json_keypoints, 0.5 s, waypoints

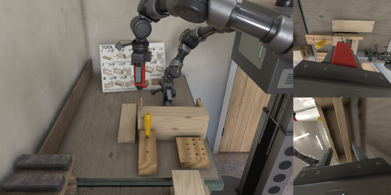R 418 -165 96, 4 100 -9, 0 -9 -100, 62. L 574 -25 320, 3 -1 -100, -23 -97 1, 42. Base. Camera 585 860 741, -4 -86 -51, -100 4 1
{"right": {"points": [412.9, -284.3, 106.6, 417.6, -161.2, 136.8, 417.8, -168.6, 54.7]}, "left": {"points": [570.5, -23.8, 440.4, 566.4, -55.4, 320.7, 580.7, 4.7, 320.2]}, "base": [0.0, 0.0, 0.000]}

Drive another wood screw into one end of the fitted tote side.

{"right": {"points": [412.7, -284.4, 106.5, 417.4, -161.3, 136.7, 417.6, -168.8, 54.6]}, "left": {"points": [570.6, -23.3, 425.0, 567.8, -50.2, 305.2, 579.9, 0.3, 304.9]}}
